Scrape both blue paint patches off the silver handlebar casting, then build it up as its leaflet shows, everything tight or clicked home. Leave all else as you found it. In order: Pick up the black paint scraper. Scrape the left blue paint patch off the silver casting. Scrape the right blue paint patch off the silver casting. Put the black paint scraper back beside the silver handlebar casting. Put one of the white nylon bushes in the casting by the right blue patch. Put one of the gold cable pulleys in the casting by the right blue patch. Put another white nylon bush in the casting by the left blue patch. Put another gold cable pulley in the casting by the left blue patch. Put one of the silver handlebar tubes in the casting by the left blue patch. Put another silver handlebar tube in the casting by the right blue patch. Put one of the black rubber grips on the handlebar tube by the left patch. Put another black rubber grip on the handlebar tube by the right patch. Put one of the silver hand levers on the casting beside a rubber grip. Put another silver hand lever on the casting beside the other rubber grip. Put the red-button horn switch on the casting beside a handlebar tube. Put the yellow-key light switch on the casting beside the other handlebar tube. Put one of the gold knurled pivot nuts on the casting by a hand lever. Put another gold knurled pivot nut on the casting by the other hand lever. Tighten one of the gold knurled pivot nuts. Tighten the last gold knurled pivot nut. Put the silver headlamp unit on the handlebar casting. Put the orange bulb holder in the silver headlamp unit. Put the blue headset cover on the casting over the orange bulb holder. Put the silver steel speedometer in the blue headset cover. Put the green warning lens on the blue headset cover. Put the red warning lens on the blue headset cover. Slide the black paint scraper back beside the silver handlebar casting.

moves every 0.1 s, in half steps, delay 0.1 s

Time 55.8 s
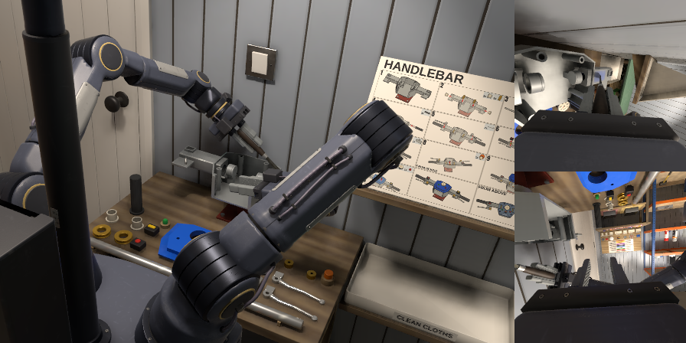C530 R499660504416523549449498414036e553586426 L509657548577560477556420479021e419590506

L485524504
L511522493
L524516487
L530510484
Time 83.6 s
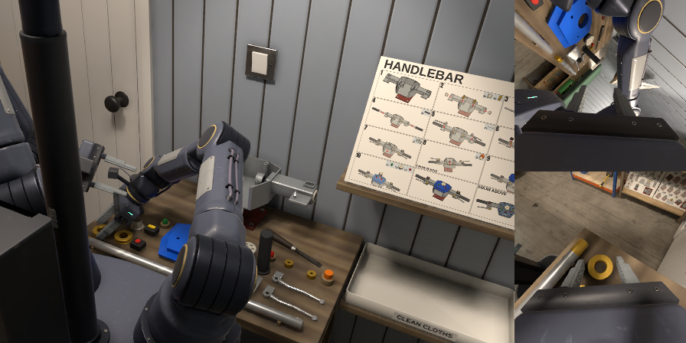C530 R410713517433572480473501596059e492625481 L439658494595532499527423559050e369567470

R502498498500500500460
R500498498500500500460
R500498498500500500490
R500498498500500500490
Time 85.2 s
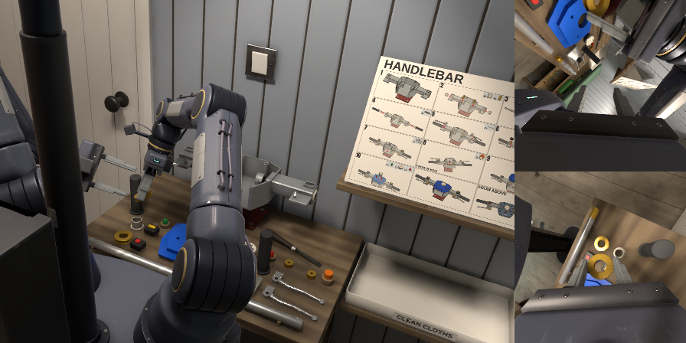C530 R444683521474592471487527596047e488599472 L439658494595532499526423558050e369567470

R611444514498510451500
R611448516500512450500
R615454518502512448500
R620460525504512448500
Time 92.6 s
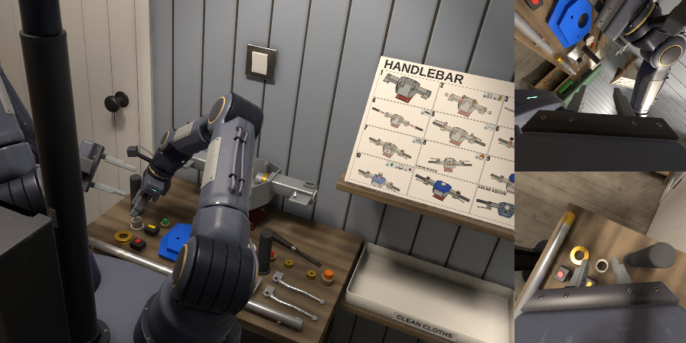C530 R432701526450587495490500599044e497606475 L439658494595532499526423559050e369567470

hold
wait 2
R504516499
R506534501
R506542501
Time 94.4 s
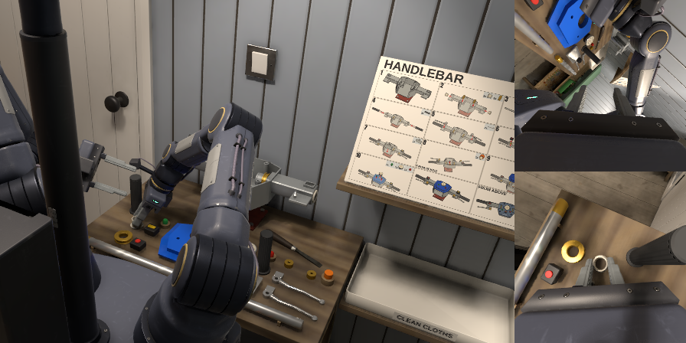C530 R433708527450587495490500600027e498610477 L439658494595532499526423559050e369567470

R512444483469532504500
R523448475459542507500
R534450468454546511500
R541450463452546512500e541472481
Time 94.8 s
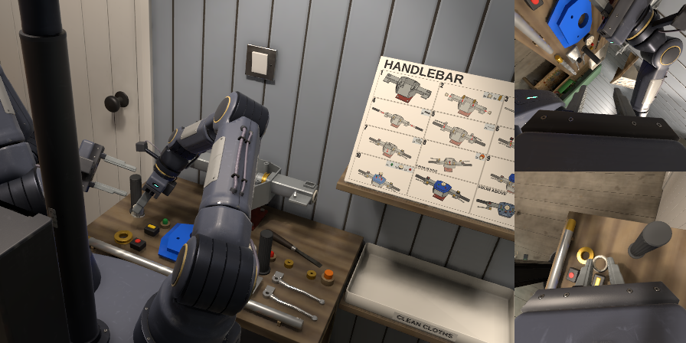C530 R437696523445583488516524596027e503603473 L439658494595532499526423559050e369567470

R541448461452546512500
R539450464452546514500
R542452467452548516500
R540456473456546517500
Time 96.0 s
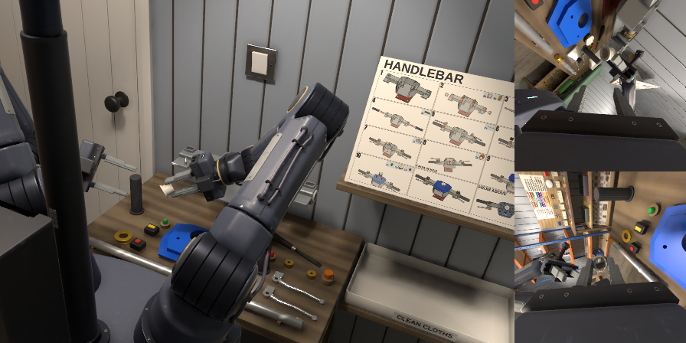C530 R459670509410541510541591490027e535590452 L439658494595532499527423558050e369567470

R531478494469556522500e536484450
R532484498471558523500
R532488500473558521500
R532492500474556519500
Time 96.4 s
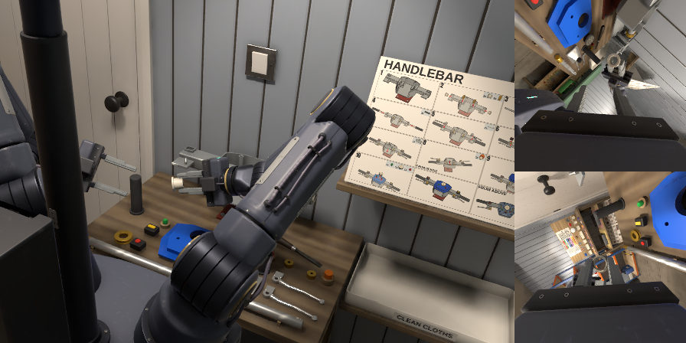C530 R467665508416532544510588454027e545587439 L439658494595532499527423558050e369567470

R530496502478552517500
R526500503482546514500e504490484
R522502503484538512500
R514500502491524507500
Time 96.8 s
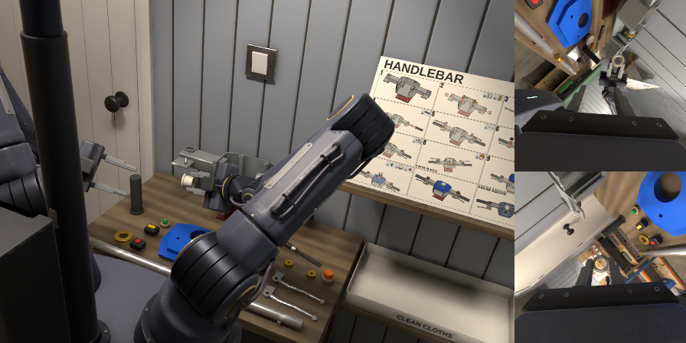C530 R473665509433532567480579442027e547585435 L439658494595532499527423558050e369567470

hold
hold
hold
hold
hold
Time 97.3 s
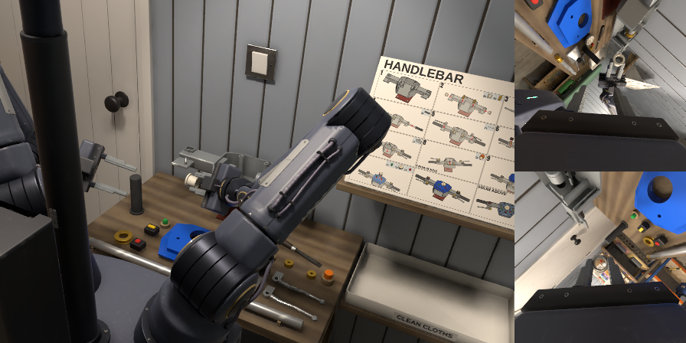C530 R474665509437532571474577442027e546584435 L439658494595532499527423558050e369567470

R498498500
hold
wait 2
L526506521500500498500
L551512543500498496500
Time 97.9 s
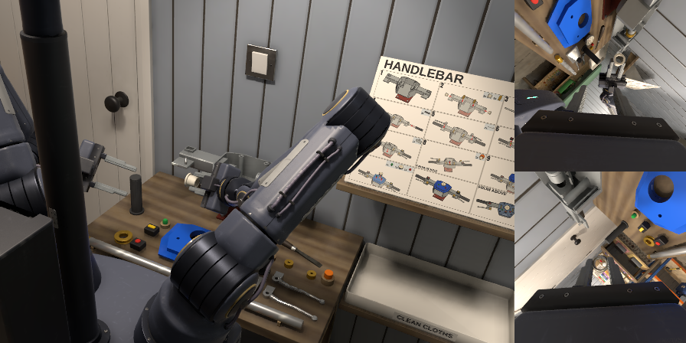C530 R474665509437532571474577442027e546584435 L440658494595532499526423558050e369568472

L566518556
L569518559
L568518557
L564518552
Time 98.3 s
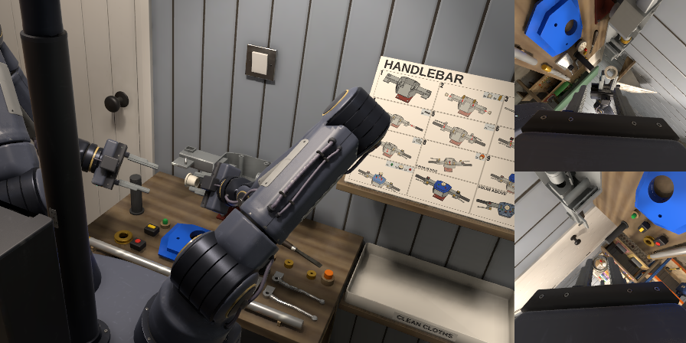C530 R474665510437532571474577441027e546584435 L454662507595530499525423559050e371576487

L554514537502500502500
L541510523500500504500
L523504511
hold
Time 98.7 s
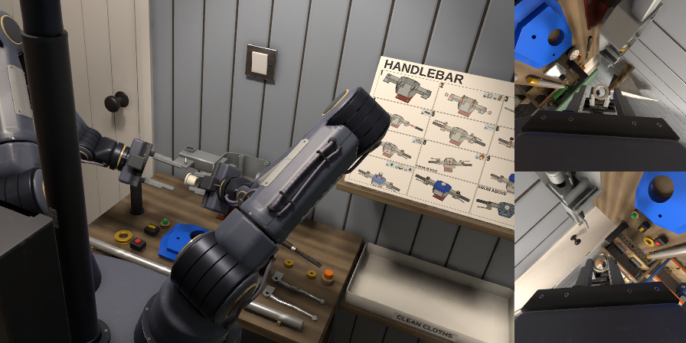C530 R474665510437532571474577441027e546584435 L465666515595532499526424559050e375580494

hold
hold
L520498486
L537498476
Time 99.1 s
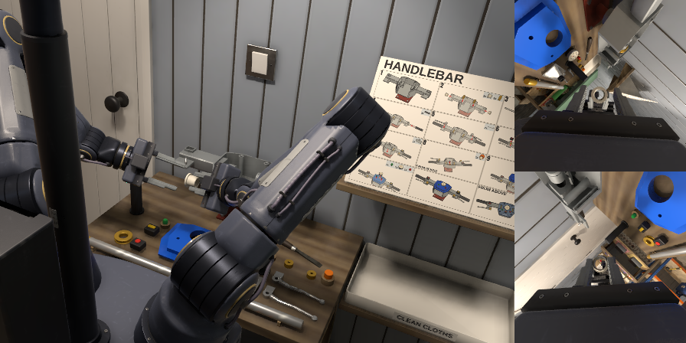C530 R474665510437532571474577442027e546584435 L465666515595532499526424559050e376580494

L530498482
L513498492
L504498497
hold
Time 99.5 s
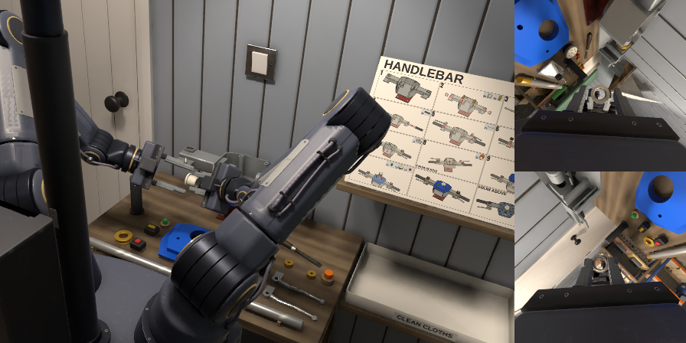C530 R474665510437532571474577442027e546584435 L471665512595532499526424559050e377580495

hold
L498498498502500500460
L498498498502500500460
L498498498500500500460
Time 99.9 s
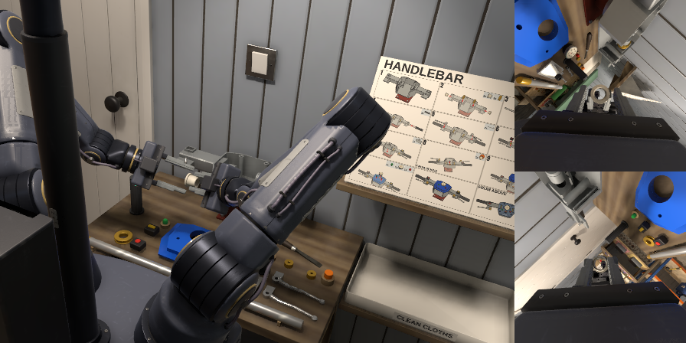C530 R474665510437532570474577442027e546584435 L471665512595532499526423558044e377580495

L500500498500500500460
L500500498500500500490
L500500498500500500490
L500498498500500500490
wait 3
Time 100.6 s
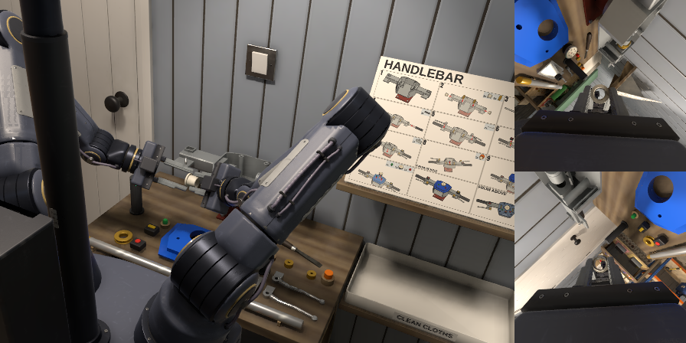C530 R474665510437532570474577441027e546584435 L471665512595532499526423558035e377580495

hold
hold
R498498498500500502515
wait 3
R500500498
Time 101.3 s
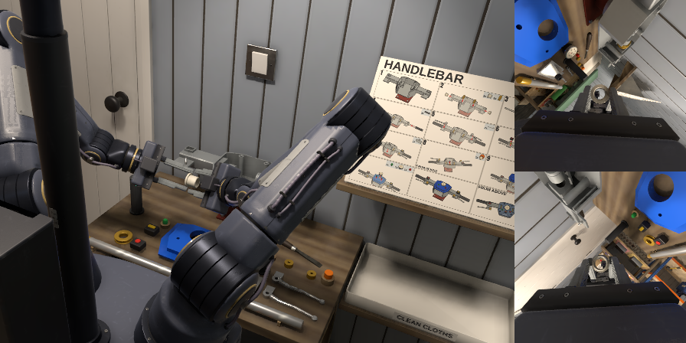C530 R474665510437532570473576441042e546584435 L471665512595532499526423558035e377580495

hold
R510494487500500498500
R526484467502498498500
R523486462511490491500
R501498478529474479500
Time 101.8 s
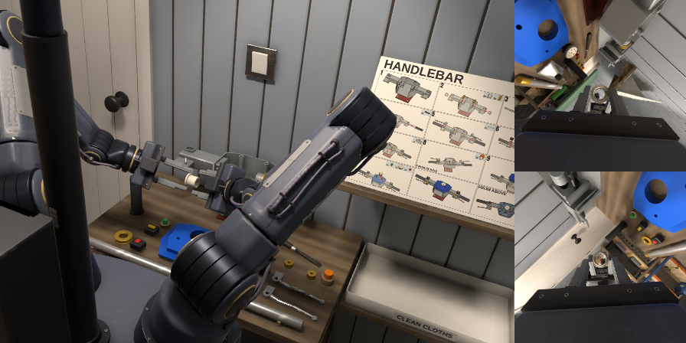C530 R478663504436532570477579443042e548582429 L471665511595532499526423558035e377580495

R474512495540464471500 L490502517502498500500
R457522505542460469500 L476504549504494499500
R445526507542458469518 L465506574506492497500
R441530507542458469500 L459508588506490497500
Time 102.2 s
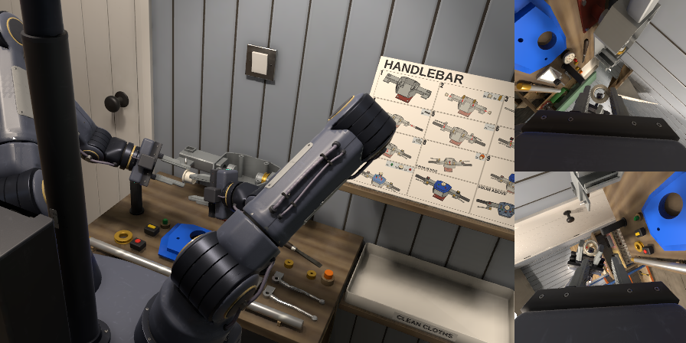C530 R471666505425528560507593465042e549586434 L468666519595531502524422558035e377581495

R441530507540458469500 L457510591506488497500
R441530505540458469500 L454508593506488497500
R445532505542460469500 L455508591506488497500
R447532504542460471500 L457510591508490497500
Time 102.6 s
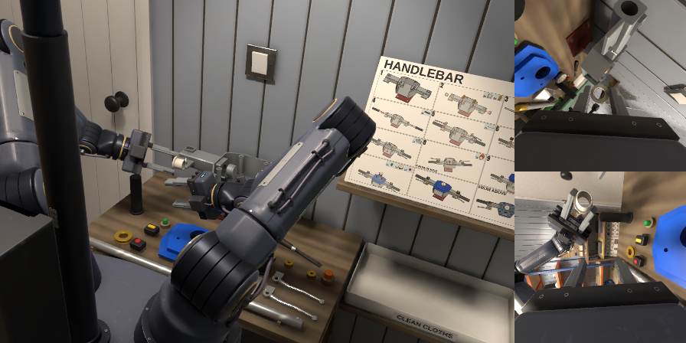C530 R457674507414531541537593507060e543594449 L457668542595528512517418555035e374587500

R447532504542458471500 L458516594508488497500
R449534506542460471500 L461522590506488497500
R449536506542460469500 L467530589506490499500
R451536504540460471500 L478536584506492501500
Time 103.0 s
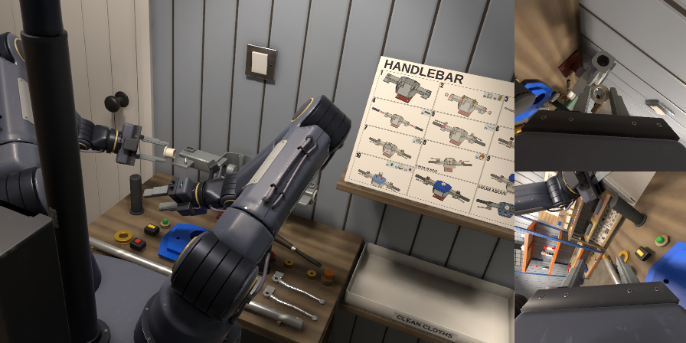C530 R445682509412541525548573548060e533598459 L449674562594526521512415552035e373597506

R451536506540458471500 L487536571506492501500
R449536508542458471500 L500532552506492501500
R449536508542458471500 L514524530
R451538506542458471500 L533512508502498500500
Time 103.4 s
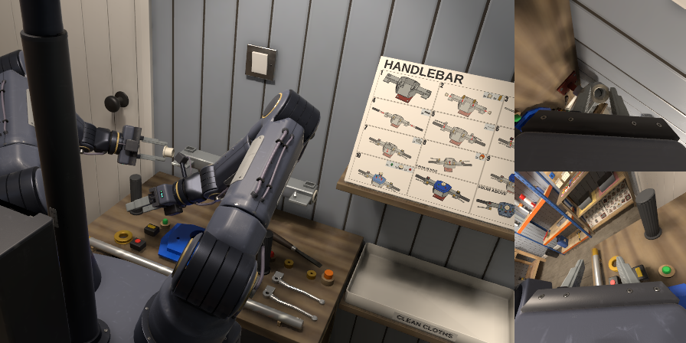C530 R434691511417554512539543582060e519599467 L448681575593525526510414550035e375607512

R457536507542458471500 L532502498502498500500
R463536506542458471500 L519498496
R473536505537462474500
R488540503529470479500
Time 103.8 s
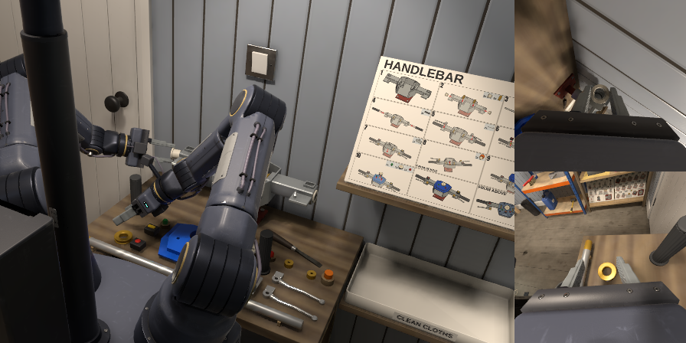C530 R426699512427568505515509598060e505600472 L452682575593525527509413549035e376607513

R498534500518482486500
hold
L500498496
R500498498
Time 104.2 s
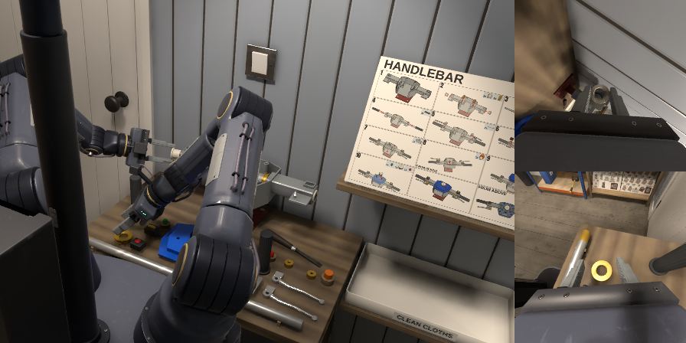C530 R425704513431572505508500600060e501601473 L452682575593525527509413549035e376607513

hold
R500508498
R502524496
R502538496e498530514
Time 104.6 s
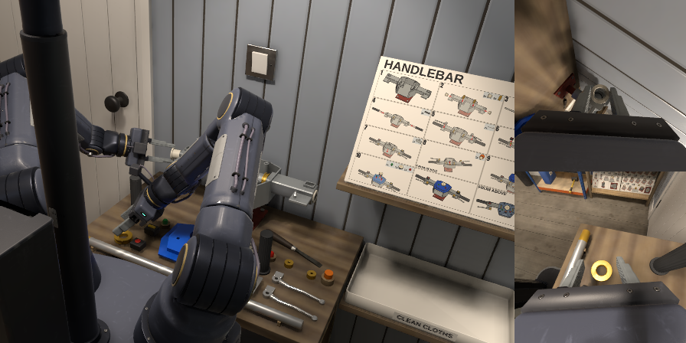C530 R425706513431572505508500600060e502604474 L452682575593525527509413549035e376607513

R502542498
R500534498
R500516498502500500500
R502506496502500500460
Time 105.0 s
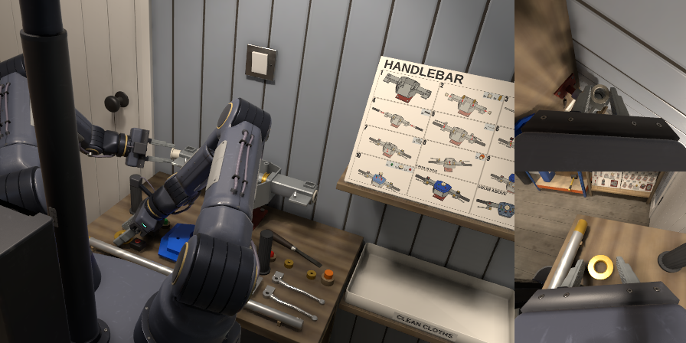C530 R425713513431572505508500600060e502610476 L452682575593525527509413549035e376607513

R502500496500500500460
R500498498500500500460
R500498498500500500460
R500498498500500500490
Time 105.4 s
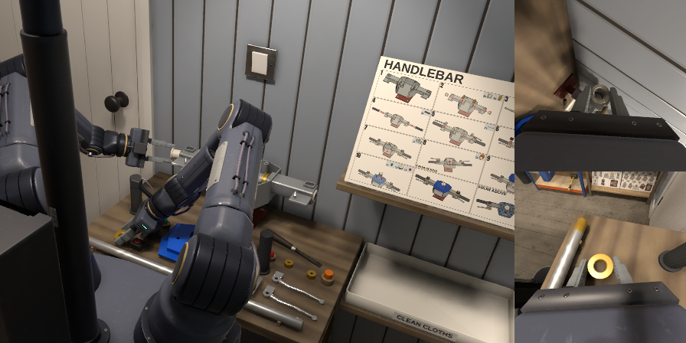C530 R425714513431572505508500600047e502610476 L452682575593525527509413549035e376607513

R500498498500500500490
R500486498500500500490 L504498497
R502462496 L511496493
R504442499493508505500 L515496492
R508436503478524513500 L513496492
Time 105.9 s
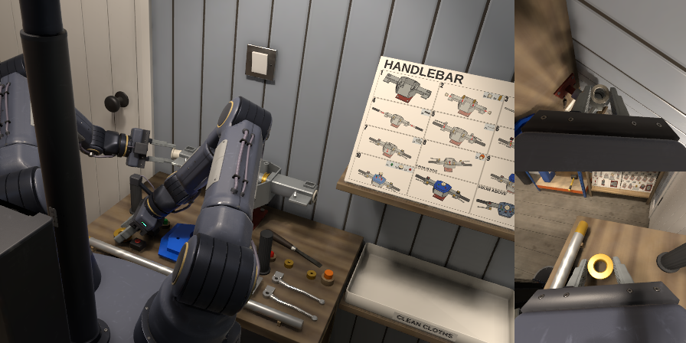C530 R425708513430572505509501600047e502604474 L454682574593525527509413549035e376607513

R517436510465538522500 L509498491
R528436520458546527500e540480483 L503498490
R537436525456548527500 L501498492500502500500
R545438528457546525500 L501498492500506500500
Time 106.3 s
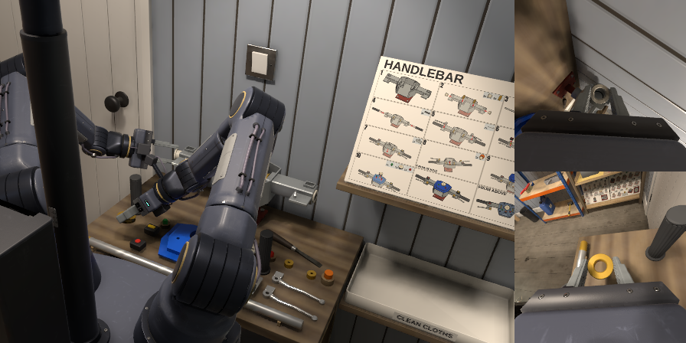C530 R429696515423563509531526591047e508600471 L455682573593525527509413549035e376607513

R552440533457546525500 L502498496500514500500
R554440535457546523500 L506498499500524500500
R556440535455548523500 L510500499500528500500
R558446535453548522500 L512500497500526500500
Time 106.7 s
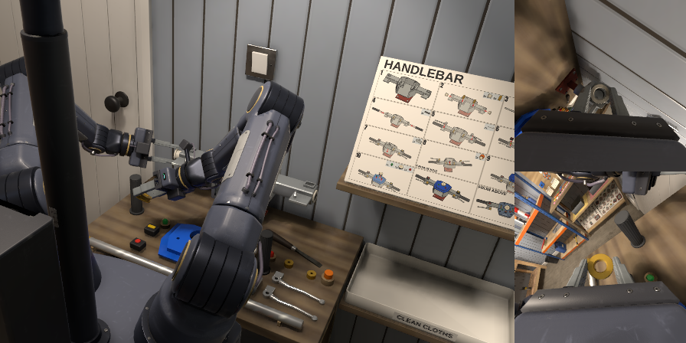C530 R440683523417553518551560561047e516595466 L455681573595525517514413548035e379609514

R556452535451544520500 L510500497500518502500
R558454535451544520500
R556458535451544520500 L502500498502502500500
R558464535449544522500
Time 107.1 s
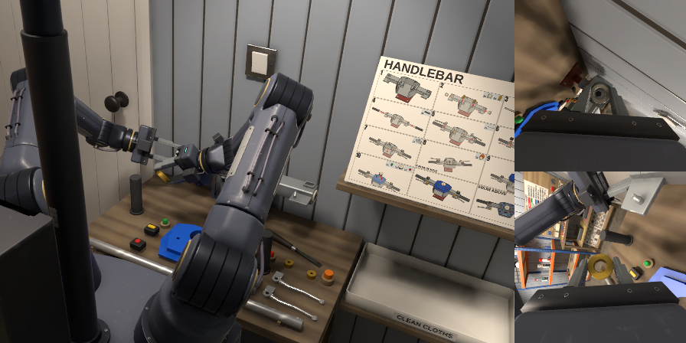C530 R452672531417548529554583516047e519589461 L457682573597525503521414546035e383612517

R558470535447544520500e489486493
R558476535447544520500e484490496
R558480537449542520500e488496501
R560486536449542518500
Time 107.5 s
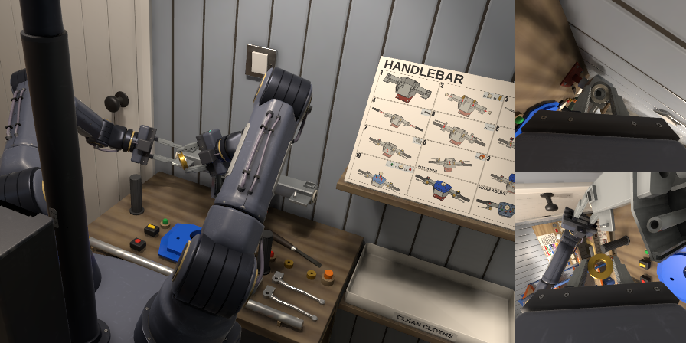C530 R465666539421549537537586465047e517585458 L457682573597525503521413545035e383613517

R562490536447544518500
R562492536447544518500
R560494536448542516500
R558496533448544516500
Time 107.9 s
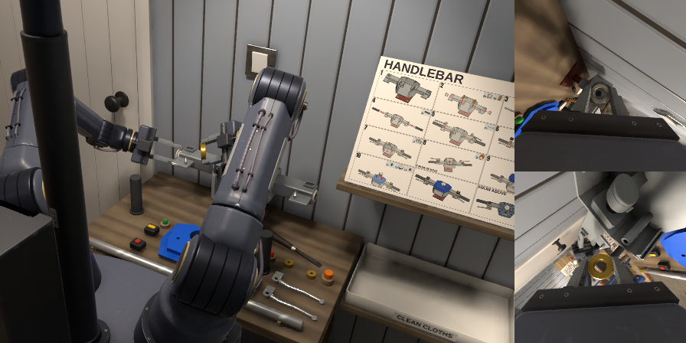C530 R480664549428555541505564423047e514586461 L457682573597525503521413545035e383613517

R555502529448546514500
R548504522448546512500
R533514514452540510500
R519526506463532508500
